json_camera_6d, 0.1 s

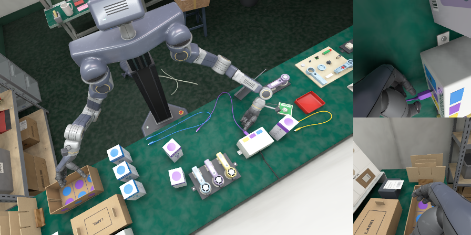R -491 298 886, 34 88 32, -92 38 -6, 93, tips 15 -7 124, 21 101 125, 3 100 125, -13 101 122, -27 98 106. L 405 72 1108, -62 76 -19, -19 -39 -90, 4, tips 15 -32 124, 15 -61 125, 7 -41 78, -10 -40 63, -21 -39 57. Base. Camera 1111, -12 -43 -90
{"right": {"position": [-0.491, 0.298, 0.886], "rotation": [0.171, 0.280, -0.945, -0.925, 0.376, -0.056], "gripper": 0.093, "thumb": [0.015, -0.007, 0.124], "index": [0.021, 0.101, 0.125], "middle": [0.003, 0.100, 0.125], "ring": [-0.013, 0.101, 0.122], "little": [-0.027, 0.098, 0.106]}, "left": {"position": [0.405, 0.072, 1.108], "rotation": [0.759, 0.525, -0.385, -0.191, -0.385, -0.903], "gripper": 0.004, "thumb": [0.015, -0.032, 0.124], "index": [0.015, -0.061, 0.125], "middle": [0.007, -0.041, 0.078], "ring": [-0.010, -0.040, 0.063], "little": [-0.021, -0.039, 0.057]}, "base": [0.000, 0.000, 0.000]}

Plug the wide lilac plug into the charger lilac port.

{"right": {"position": [-0.491, 0.298, 0.886], "rotation": [0.172, 0.280, -0.944, -0.925, 0.376, -0.056], "gripper": 0.093, "thumb": [0.015, -0.007, 0.124], "index": [0.021, 0.101, 0.125], "middle": [0.004, 0.101, 0.125], "ring": [-0.012, 0.101, 0.122], "little": [-0.028, 0.101, 0.104]}, "left": {"position": [0.405, 0.072, 1.108], "rotation": [0.758, 0.526, -0.386, -0.191, -0.386, -0.902], "gripper": 0.002, "thumb": [0.014, -0.035, 0.124], "index": [0.015, -0.058, 0.125], "middle": [0.006, -0.043, 0.074], "ring": [-0.010, -0.041, 0.066], "little": [-0.021, -0.039, 0.059]}, "base": [0.000, 0.000, 0.000]}
